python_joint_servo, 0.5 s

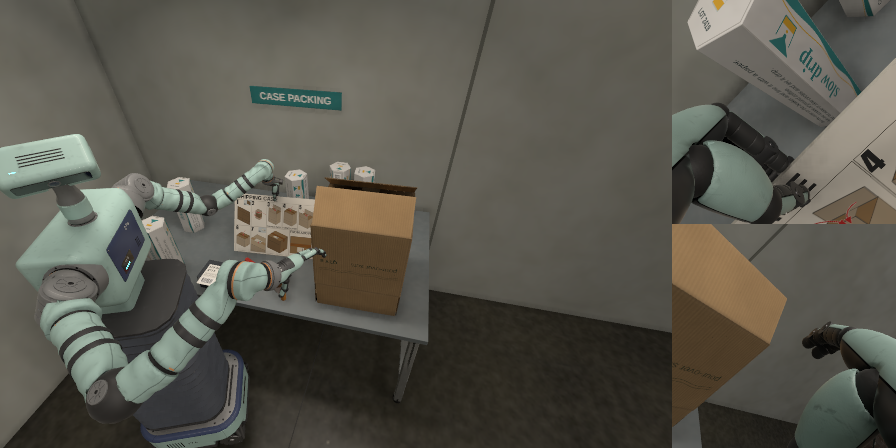R joints 65 69 -35 94 99 -60 24, 590 -236 545, 36 22 -91, 77 48 42, 81, tips 12 -31 89, 17 110 90, 4 111 90. L joints 35 32 23 73 42 -125 90, 491 537 254, -8 -24 -97, -29 -92 25, 0, tips 13 -33 104, 18 -43 106, 4 -43 105. Torso joints 343. Base. Camera 590 -771 1157, 12 76 -64, 99 -16 0
right.servo_j([1.142, 1.205, -0.619, 1.649, 1.721, -1.053, 0.413])
right.gripper.move(0.081)
right.move_thumb(0.012, -0.031, 0.089)
right.move_index(0.017, 0.110, 0.090)
right.move_middle(0.004, 0.111, 0.090)
left.servo_j([0.602, 0.563, 0.401, 1.275, 0.739, -2.186, 1.579])
left.gripper.move(0.000)
left.move_thumb(0.013, -0.033, 0.104)
left.move_index(0.018, -0.043, 0.106)
left.move_middle(0.004, -0.043, 0.105)
torso.move(0.343)
base.move(0.000, 0.000, 0.000)

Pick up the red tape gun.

right.servo_j([1.141, 1.207, -0.619, 1.653, 1.721, -1.053, 0.416])
right.move_thumb(0.013, -0.031, 0.089)
left.servo_j([0.553, 0.557, 0.444, 1.348, 0.762, -2.225, 1.569])
left.move_thumb(0.017, -0.061, 0.088)
left.move_index(0.015, -0.021, 0.094)
left.move_middle(0.004, -0.033, 0.099)
